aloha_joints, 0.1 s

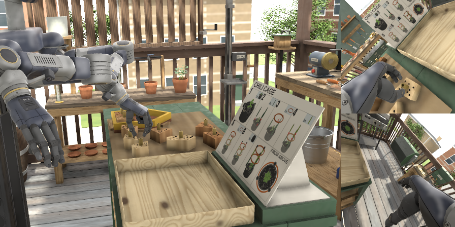R joints 13 96 77 104 -60 -92 -75, 323 -574 249, 3 -3 -100, 78 -63 5, 96, tips 15 -12 123, 21 106 124, 4 106 125, -13 107 122, -28 104 102. L joints 15 93 -105 106 47 -76 97, 465 -11 109, 5 0 -100, -100 8 -5, 24, tips 15 -27 125, 24 -66 126, 6 -66 125, -10 -40 66, -22 -39 59. Torso joints 588. Base. Camera 656 -1353 559, -5 96 -27, 100 4 -3
[0.259, 1.616, -1.828, 1.847, 0.822, -1.329, 1.688, 0.25, 0.015, -0.027, 0.125, 0.024, -0.066, 0.126, 0.006, -0.066, 0.125, -0.010, -0.040, 0.066, -0.022, -0.039, 0.059, 0.228, 1.680, 1.341, 1.822, -1.052, -1.608, -1.317, 1.00, 0.015, -0.012, 0.123, 0.021, 0.106, 0.124, 0.004, 0.106, 0.125, -0.013, 0.107, 0.122, -0.028, 0.104, 0.102, 0.588, 0.000, 0.000, 0.000]

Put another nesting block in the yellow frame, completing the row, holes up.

[0.252, 1.575, -1.861, 1.832, 0.772, -1.315, 1.706, 0.22, 0.015, -0.030, 0.125, 0.024, -0.064, 0.125, 0.006, -0.064, 0.125, -0.010, -0.040, 0.066, -0.021, -0.039, 0.059, 0.228, 1.680, 1.341, 1.822, -1.052, -1.608, -1.317, 1.00, 0.015, -0.012, 0.123, 0.021, 0.106, 0.124, 0.004, 0.106, 0.125, -0.013, 0.107, 0.122, -0.028, 0.104, 0.102, 0.588, 0.000, 0.000, 0.000]
